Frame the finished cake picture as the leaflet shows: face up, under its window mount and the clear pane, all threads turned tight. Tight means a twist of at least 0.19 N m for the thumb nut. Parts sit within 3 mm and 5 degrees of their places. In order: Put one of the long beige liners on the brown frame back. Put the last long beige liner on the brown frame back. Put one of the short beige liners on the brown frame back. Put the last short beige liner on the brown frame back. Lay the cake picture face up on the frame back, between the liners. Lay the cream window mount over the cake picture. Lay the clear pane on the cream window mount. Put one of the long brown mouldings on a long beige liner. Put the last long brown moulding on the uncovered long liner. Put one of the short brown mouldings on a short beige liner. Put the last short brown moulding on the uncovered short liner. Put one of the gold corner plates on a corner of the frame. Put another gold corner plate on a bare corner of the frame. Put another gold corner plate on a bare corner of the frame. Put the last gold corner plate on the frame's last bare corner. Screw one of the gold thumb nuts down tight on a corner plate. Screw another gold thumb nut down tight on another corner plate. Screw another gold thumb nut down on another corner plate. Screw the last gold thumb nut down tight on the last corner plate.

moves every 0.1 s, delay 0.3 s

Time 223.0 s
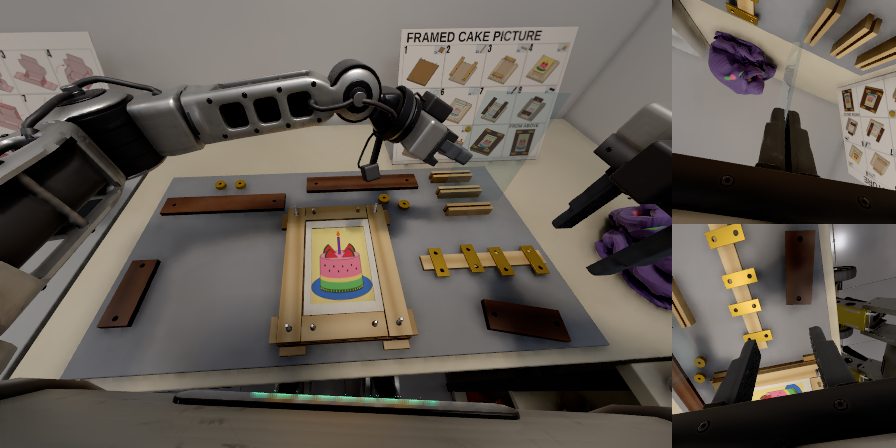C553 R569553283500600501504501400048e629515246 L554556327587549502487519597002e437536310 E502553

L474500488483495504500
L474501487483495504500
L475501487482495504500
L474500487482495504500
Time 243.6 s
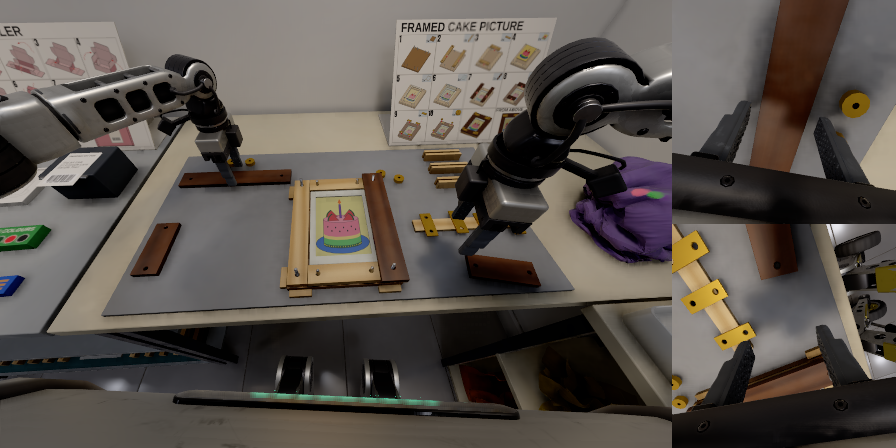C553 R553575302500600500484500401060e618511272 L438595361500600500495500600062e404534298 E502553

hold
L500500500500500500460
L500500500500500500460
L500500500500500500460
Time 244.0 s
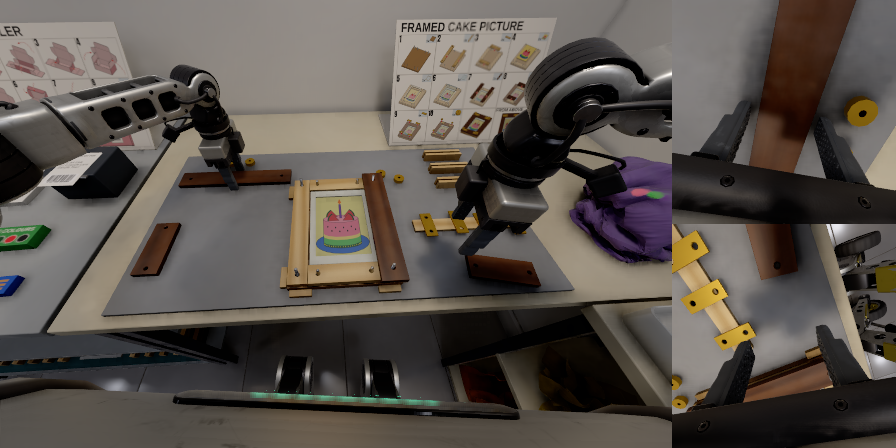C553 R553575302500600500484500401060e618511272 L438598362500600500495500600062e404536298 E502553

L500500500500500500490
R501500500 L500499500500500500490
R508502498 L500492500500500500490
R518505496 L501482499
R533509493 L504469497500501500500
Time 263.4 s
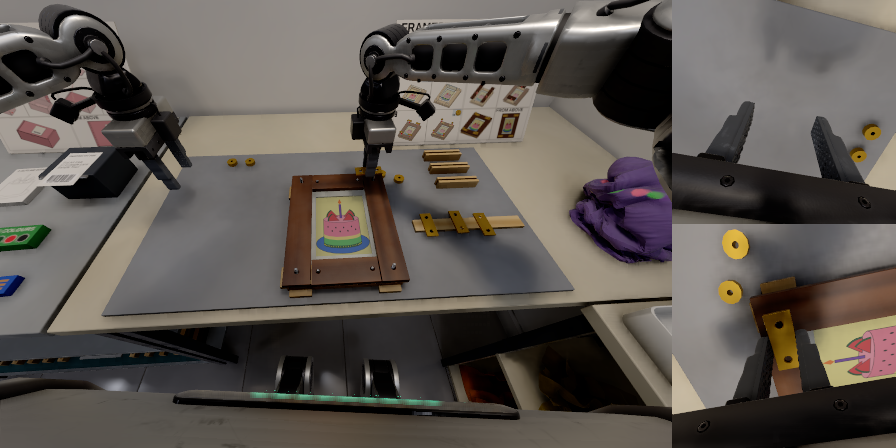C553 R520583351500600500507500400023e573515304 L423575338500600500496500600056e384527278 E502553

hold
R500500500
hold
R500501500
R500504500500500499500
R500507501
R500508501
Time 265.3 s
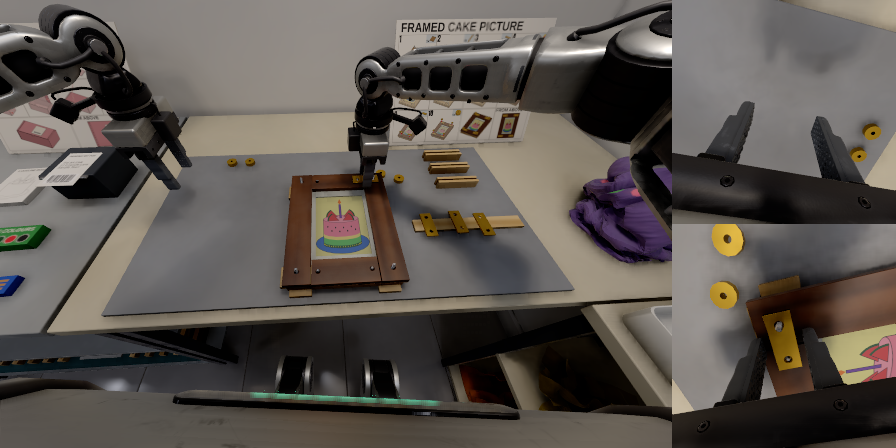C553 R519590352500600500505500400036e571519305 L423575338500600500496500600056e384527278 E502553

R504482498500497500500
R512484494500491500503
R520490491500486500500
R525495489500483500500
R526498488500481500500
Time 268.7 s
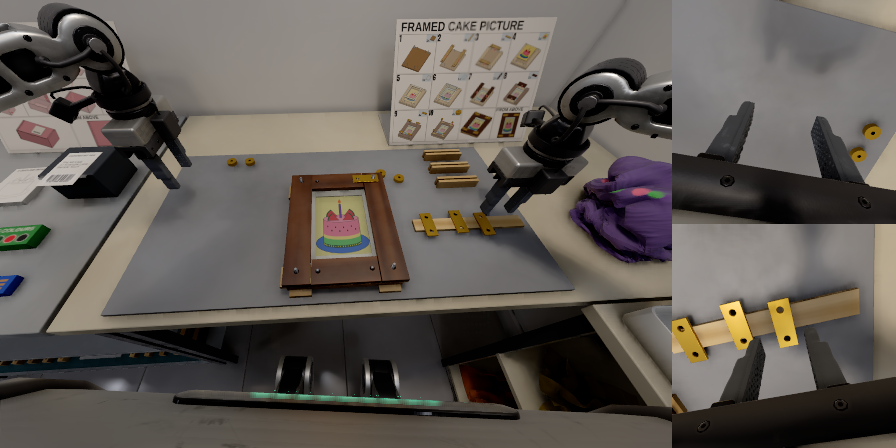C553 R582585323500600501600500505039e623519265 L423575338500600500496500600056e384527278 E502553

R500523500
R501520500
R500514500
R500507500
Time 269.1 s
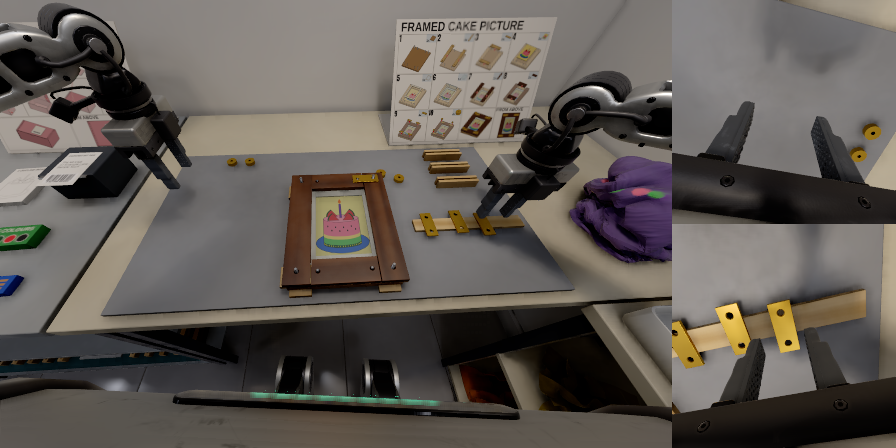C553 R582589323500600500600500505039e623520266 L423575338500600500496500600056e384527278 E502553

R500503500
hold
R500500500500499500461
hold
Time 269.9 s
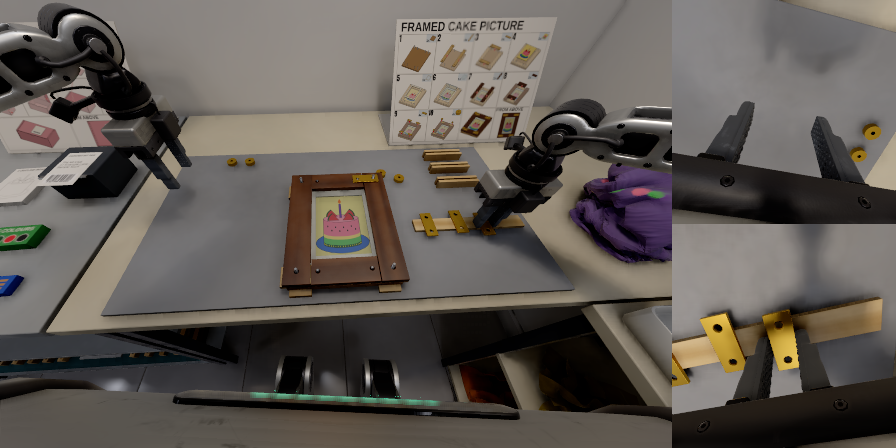C553 R582596323500600500600500506023e623522267 L423575338500600500496500600056e384527278 E502553

R499484500
R495473498500502500500
R491466496500504500500
R487474493500510500500
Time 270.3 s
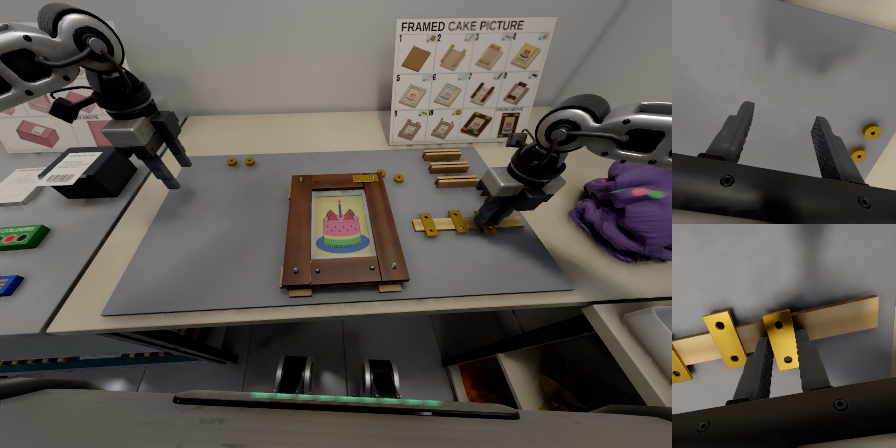C553 R582594323500600500600500505023e623522267 L423575338500600500496500600056e384527278 E502553

R483488491499515500500e497492504
R479497490499518500500e496492506
R476499489500518500500e495495508
R475500488500518500500
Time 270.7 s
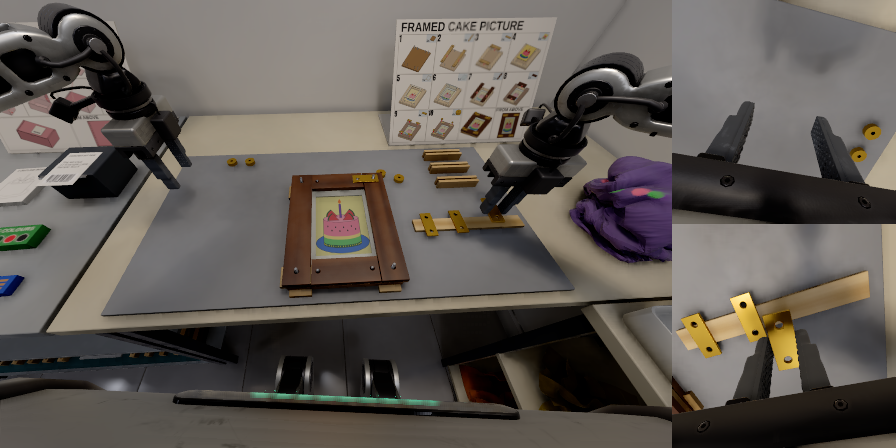C553 R577582321500600500600500494023e623519266 L423575338500600500496500600056e384527278 E502553

R476500488500519500500
R476500489500519500500
R476500489500518500500
R476500488500518501500
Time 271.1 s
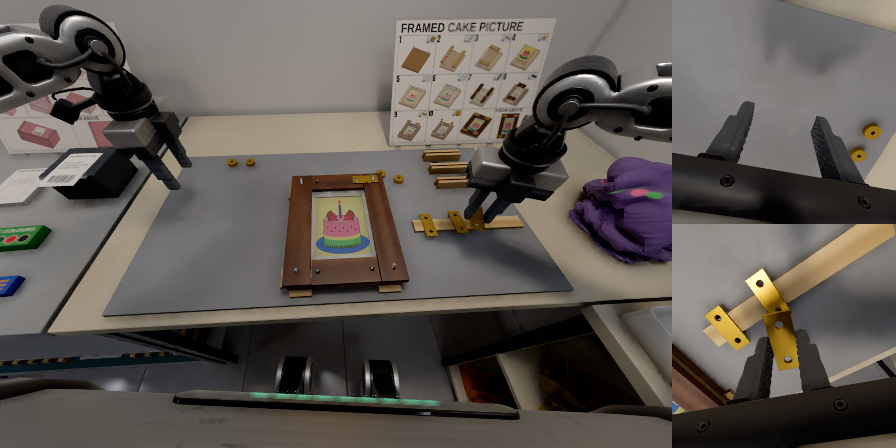C553 R567582316501600499595499467023e621517269 L423576338500600500496500600056e384527278 E502553

R476500488500518501500
R476500488500519500500
R475500488500519500500
R475500488500518500500e486493515
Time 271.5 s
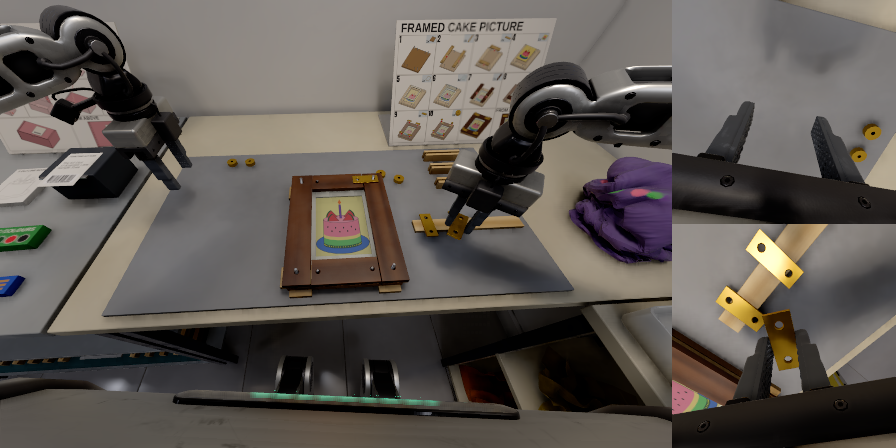C553 R557582311500600500582500443023e618516274 L423576338500600500496500600056e384527278 E502553

R476500488500518500500e485492515
R476500488500519500500e485494515
R476500489500519501500e485495514
R476500489500518501500
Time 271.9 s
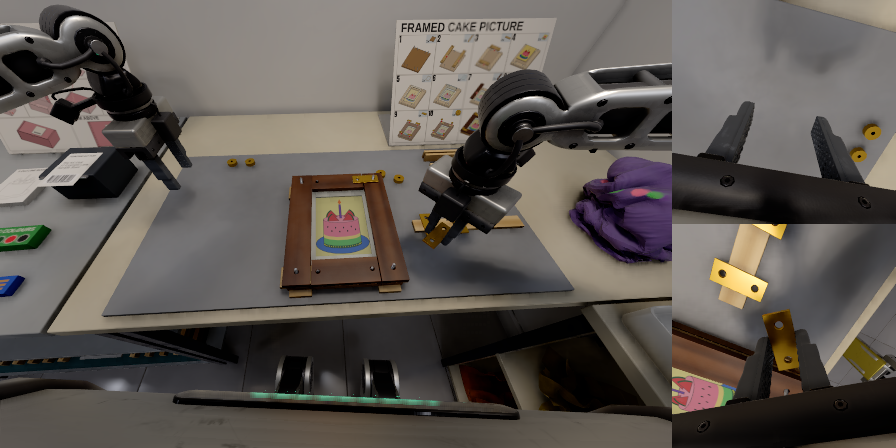C553 R546582306501600500563499423023e612514280 L423575338500600500496500600056e384527278 E502553

R476499488500518500500
R476499488500519500500
R476500488500519500500
R477500489500518500500
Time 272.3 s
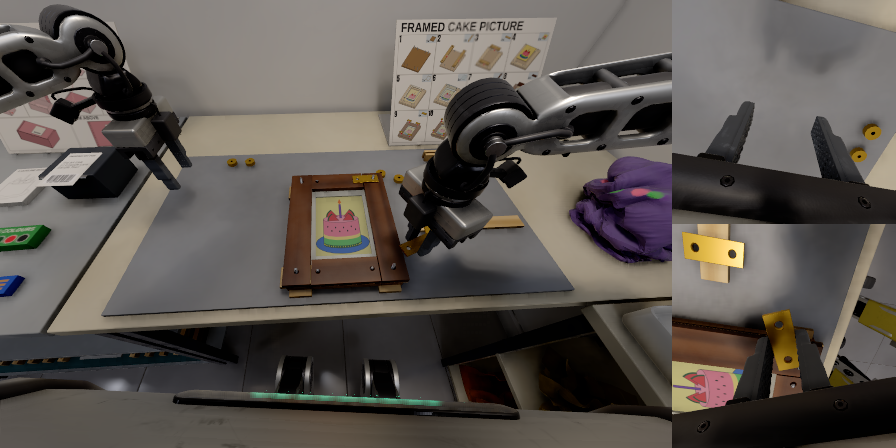C553 R535582301500600500540500408023e605511286 L423575338500600500496500600056e384527278 E502553

R479501490500516500500
R486504493500510500500
R493507497500505501500
R497506499
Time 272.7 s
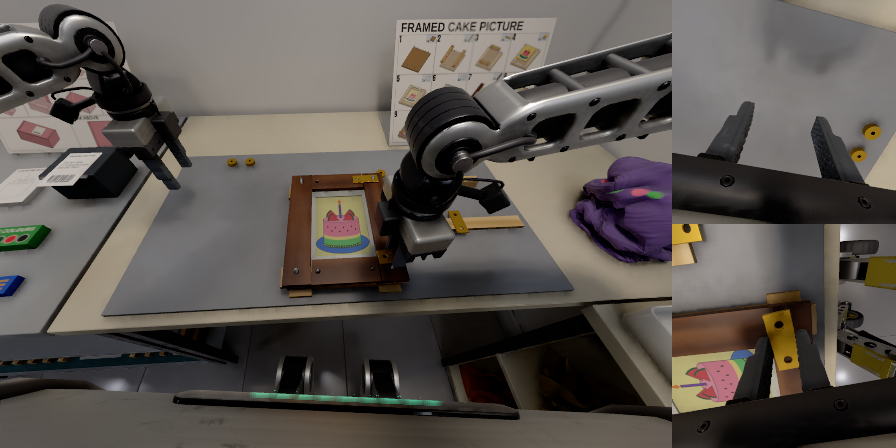C553 R525582296501600500513500401023e596510293 L423575338500600500496500600056e384527278 E502553

R499503499500501500500
R500501500
hold
hold
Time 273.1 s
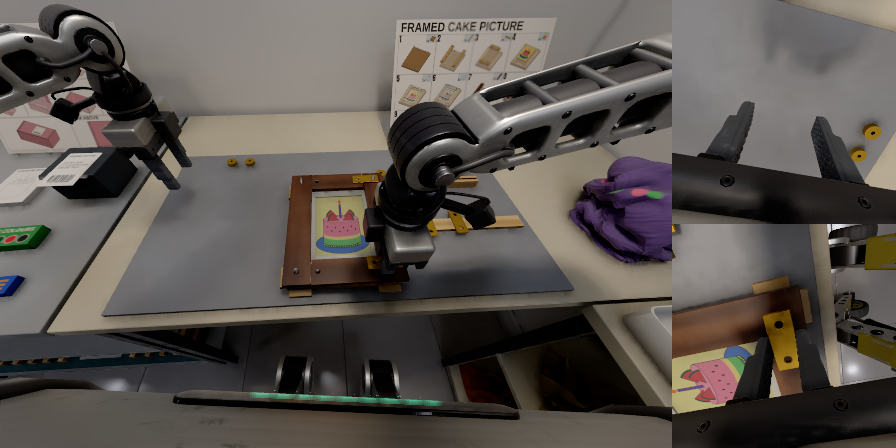C553 R522585294500600500506500400023e592510296 L423575338500600500496500600056e384527278 E502553

hold
R499503500
R499506500500501500500
R500508500
R500508500
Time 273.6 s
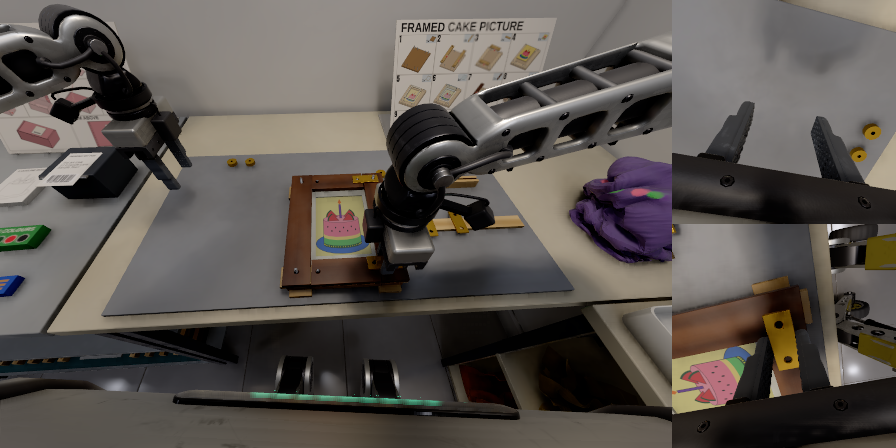C553 R522585294500600500505500400023e592511296 L423575338500600500496500600056e384527278 E502553

R500508500
R500507500
hold
hold
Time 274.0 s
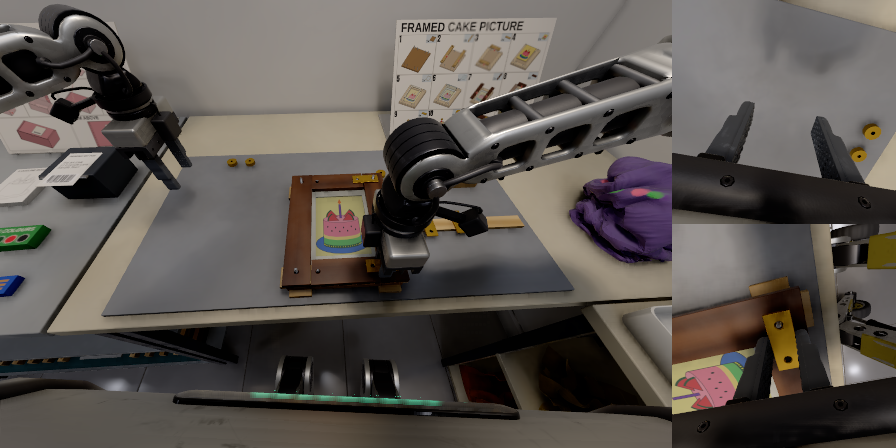C553 R522588294500600500505500400023e591512297 L423575338500600500496500600056e384527278 E502553

hold
R500500500500500500513
hold
hold
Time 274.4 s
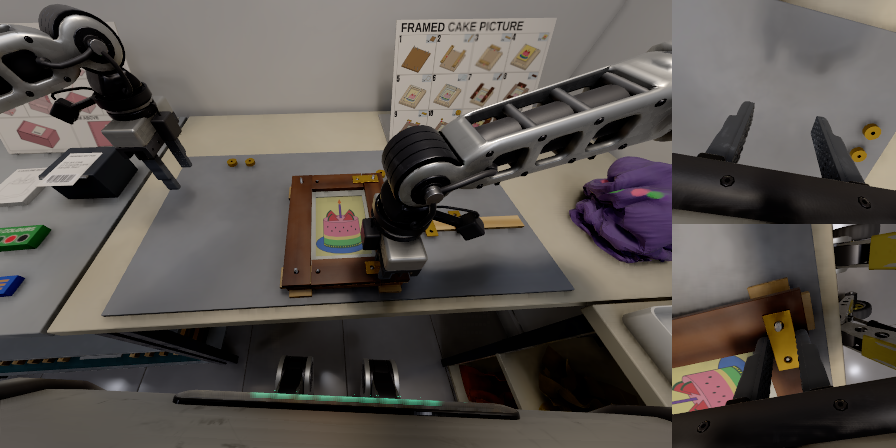C553 R522590294500600500505500400023e591513297 L423575338500600500496500600056e384527278 E502553

hold
R500495500 L501501504500500500484
R500487501 L502502512
R502483503500496500503e505488495 L505504524
R506485506500491500500e509489493 L508507538
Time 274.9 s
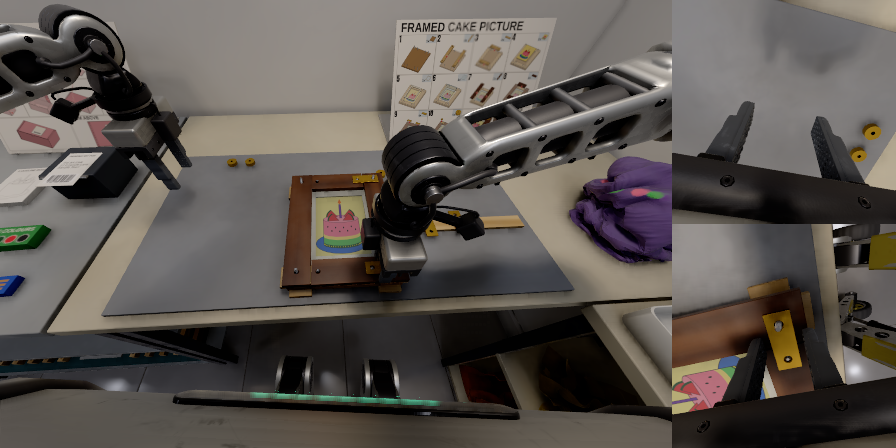C553 R522590294500600500505500400036e591513297 L423575338500600500496500600056e384527278 E502553

R509490509500486500500 L509509548
R512495511499483500500 L510510552
R512499511500482500500 L510509550
R511501510500483500500 L509508546
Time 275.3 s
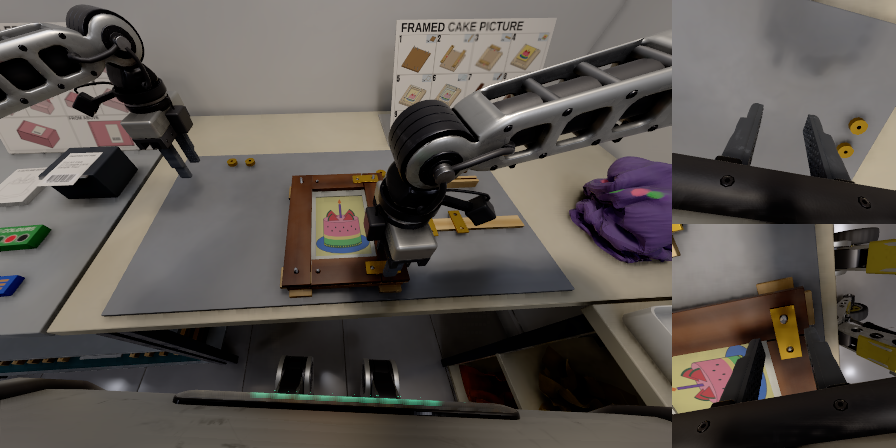C553 R523584296500600500511500401039e593510295 L425577349500600500495500600040e390527286 E502553

R510501510500484500500 L507508540501499500500
R511500511500483500500 L504511525
R512500512500482500500 L502512511
R512500512500481500500 L500509504
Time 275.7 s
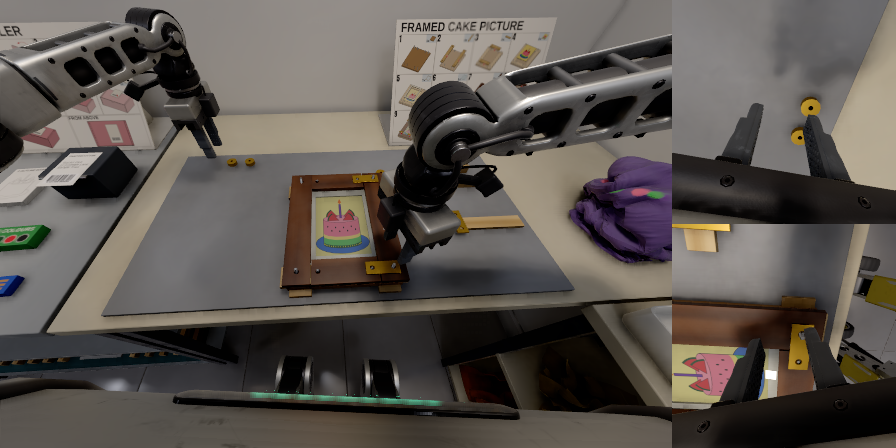C553 R528582300500600500536500407039e598511292 L429581370500600499495501600040e408528301 E502553

R513500512500481500500 L500505502
R513500512500481500500 L500503501
R512500512501481500500e507500494 L500501500
R512500512501481500500e507499494
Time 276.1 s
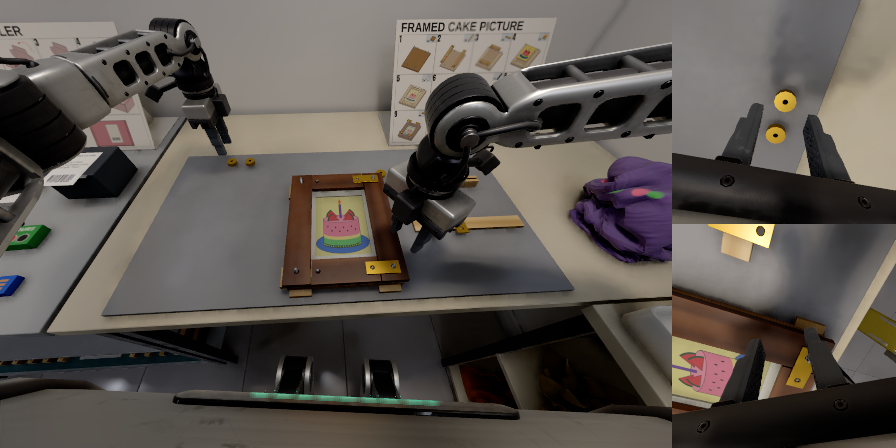C553 R533583305500600499559500420039e602512290 L431585377500600500495500600040e418530306 E502553

R513500512500481500500
R513500512500480500500
R512500512500480500500
R512500513500481500500
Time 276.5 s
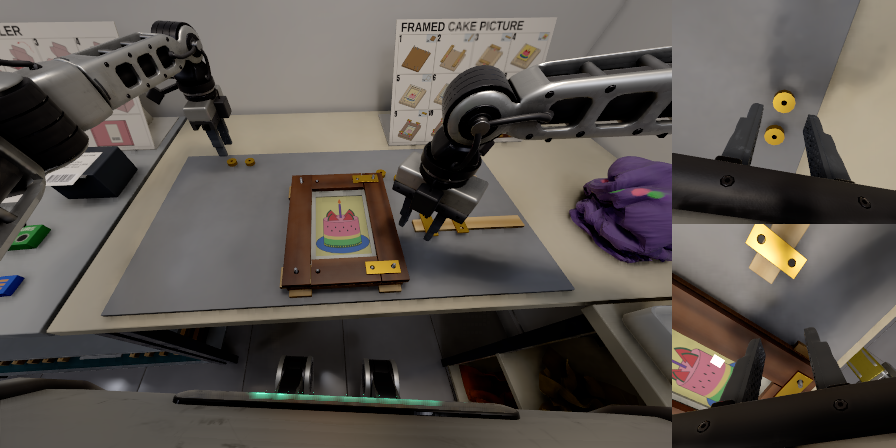C553 R538582310500600500580500440039e605513287 L431586377500600500495500600040e418530306 E502553

R512500512500481500500
R513500512500481500500
R513500512500481500500
R512500512500482500500
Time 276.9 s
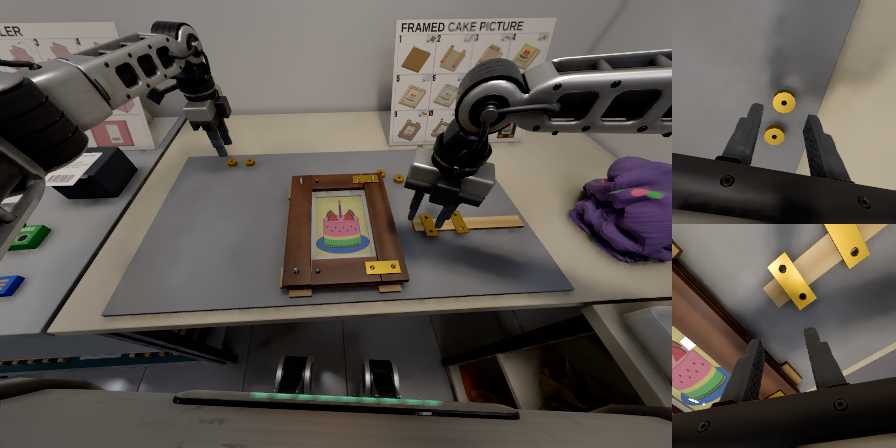C553 R544583316499600500594500466039e608515285 L431586377500600500495500600040e418530306 E502553

R510501510501483500500
R507504507501488500500
R504507504500494500500
R502506502
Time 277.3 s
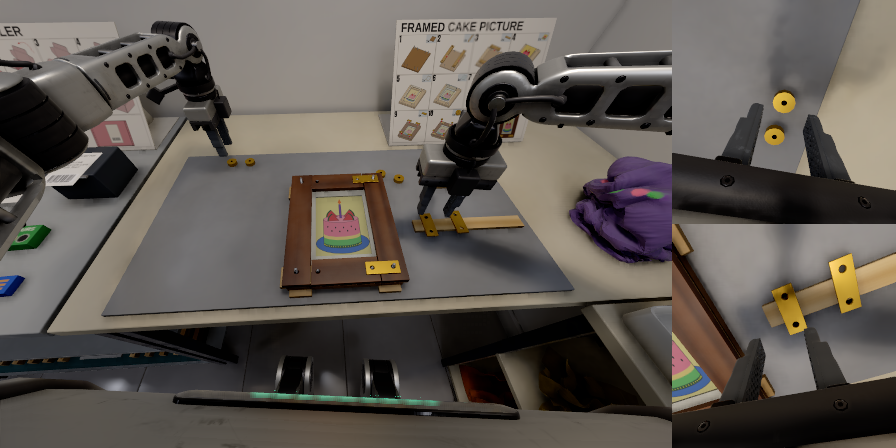C553 R549583321499600499600501493039e610516283 L431586377500600500495500600040e418530306 E502553

R501503501500499500500
R500501500
hold
hold
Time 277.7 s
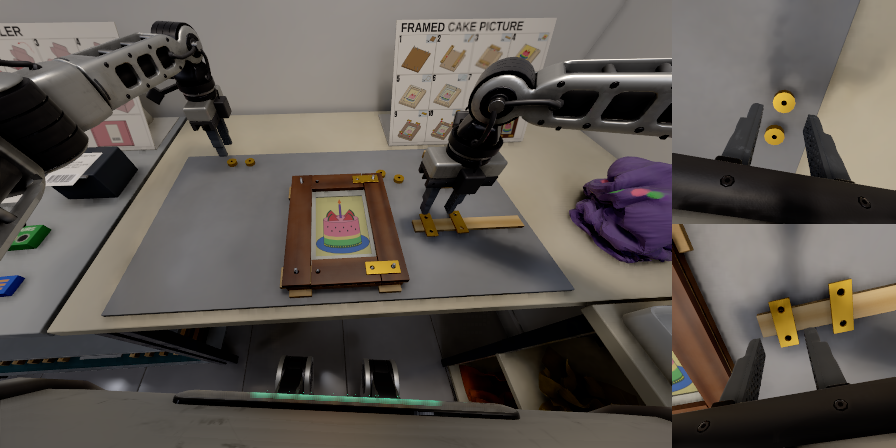C553 R552585323499600499600501505039e611517283 L431586377500600500495500600040e418530306 E502553

R500506499e500498500
R500512499500501499500
R500518499
R500522499
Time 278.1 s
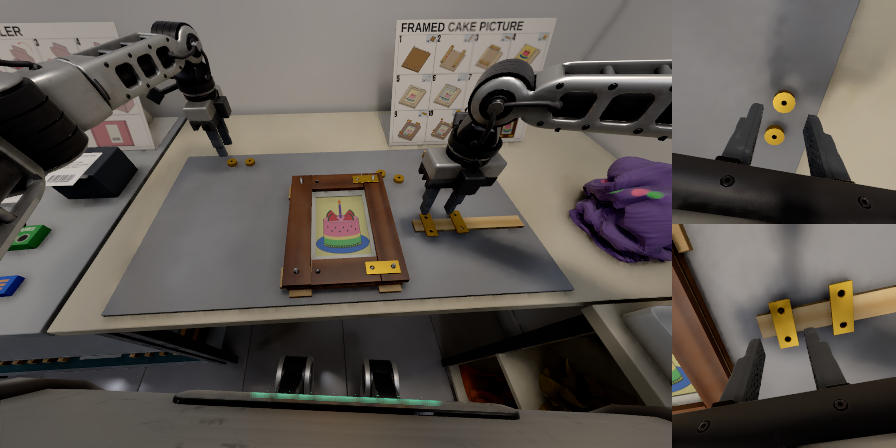C553 R552585323499600500600501506039e611518283 L431586377500600500495500600040e418530306 E502553

R500520499
R500515500
hold
R500502500
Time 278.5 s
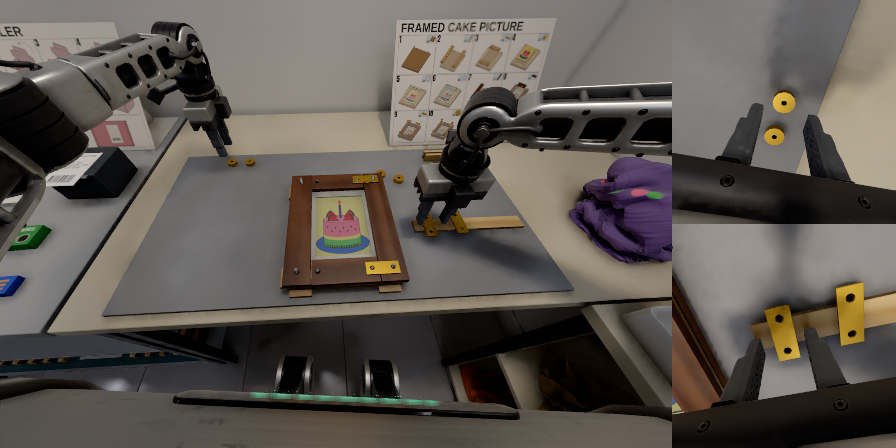C553 R552594323500600499600500505039e610520284 L431586377500600500495500600040e418530306 E502553

hold
R500500500501500500461
hold
hold
R500500500
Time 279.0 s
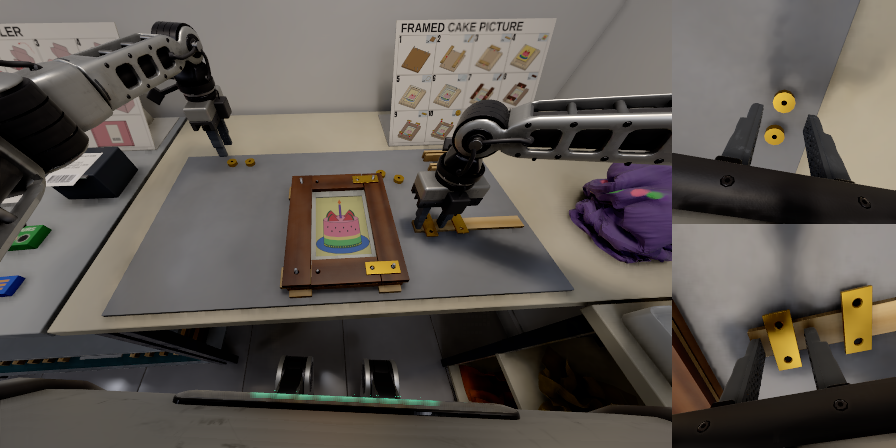C553 R552596323500600500600500505039e609522285 L431586377500600500495500600040e418530306 E502553

R500496500
R500488500
R498477501500501500500
R493467503499502500500
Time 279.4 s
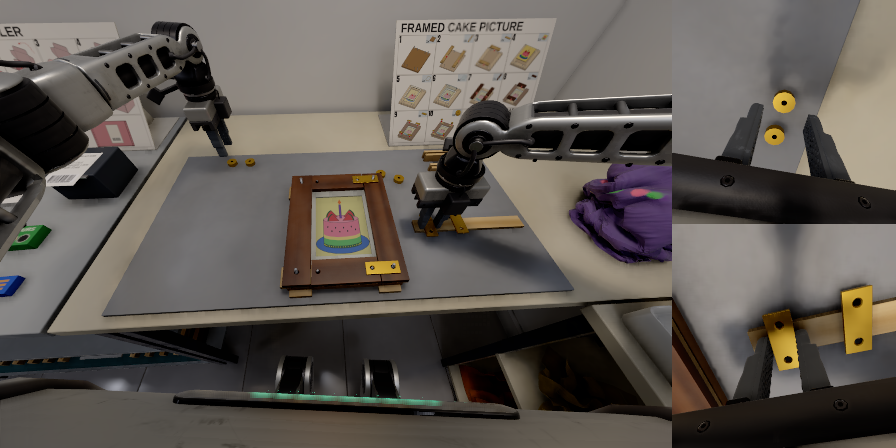C553 R552596323500600500600500505023e610522284 L431586377500600500495500600040e418530306 E502553

R487470505499506500500
R482482507500513500500
R478493509500517500500
R475498511500518500500e478494517
